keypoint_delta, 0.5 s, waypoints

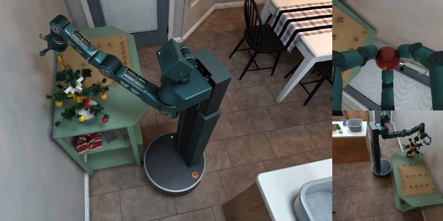R -572 781 906, -62 50 61, -9 -81 58, 33, tips 0 -25 152, 22 12 153, -21 12 152. Base. Camera 2048, 2 85 53, 100 -2 0

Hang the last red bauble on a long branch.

R471483408465479468463505452t500508497i489494495m512493495 B500500500
